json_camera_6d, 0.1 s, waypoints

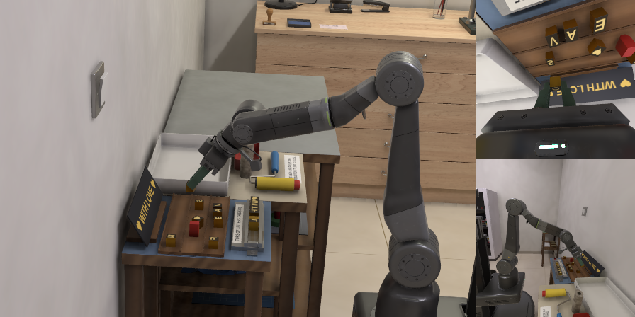R -108 56 1968, -61 67 42, -20 38 -90, 21. Base. Camera 1711, 4 -92 -39
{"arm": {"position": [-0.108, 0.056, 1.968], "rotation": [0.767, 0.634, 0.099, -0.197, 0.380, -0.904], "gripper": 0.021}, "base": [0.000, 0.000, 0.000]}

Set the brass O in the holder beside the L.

{"arm": {"position": [-0.060, 0.075, 1.929], "rotation": [0.614, 0.762, -0.209, -0.609, 0.288, -0.739], "gripper": 0.014}, "base": [0.000, 0.001, 0.000]}
